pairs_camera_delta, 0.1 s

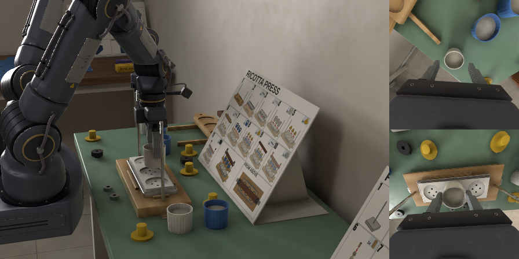R -102 50 1520, 2 95 32, 28 30 -91, 57. L -150 -72 1934, 1 95 33, -56 27 -78, 71. Base. Camera 645, 0 -95 -32

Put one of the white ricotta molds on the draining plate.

R: position x=-12 y=+3 z=-2 rotation rx=+0.0 ry=-0.1 rz=+0.3 grip=-6 | L: position x=+0 y=+0 z=+0 | base forward=+0 left=+0 turn_left=+0.0
